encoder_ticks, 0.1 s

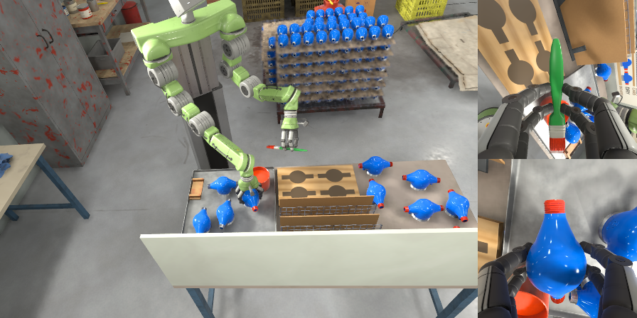R joints -14 34 31 23 146 106 -98, 631 -64 86, 0 0 -100, -21 -98 0, 69, tips 19 -44 146, 18 41 146, -18 41 146, -18 -44 146. L joints 14 -25 83 55 60 -106 151, 577 200 232, 48 -35 -81, 44 -70 56, 12, tips 18 12 146, 18 -16 146, -18 -11 145, -18 11 145. Torso joints 719. Base. Camera 1538 -411 1396, -65 23 -73, 45 88 -12
1891,2430,2406,2309,3709,3258,933,69,19,-44,146,18,41,146,-18,41,146,-18,-44,146,2202,1759,2990,2676,2735,843,3768,12,18,12,146,18,-16,146,-18,-11,145,-18,11,145,719,0,0,2048

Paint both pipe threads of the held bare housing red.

1892,2447,2361,2307,3729,3216,953,54,18,-8,137,24,-10,125,-12,-10,125,-12,11,126,2202,1758,2991,2677,2735,842,3768,0,18,-20,126,18,30,114,-18,33,112,-18,-32,114,719,0,0,2048
